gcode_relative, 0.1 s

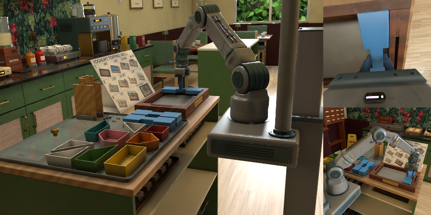R 494 -433 61, 0 1 -100, 2 -100 -1, 34. Base. Camera -136 1302 493, 38 -88 -28, -92 -39 -4

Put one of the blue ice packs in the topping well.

G91 G1 X0.2 Y-0.7 Z-6.2 A0.0 B0.0 C0.0 S22.7
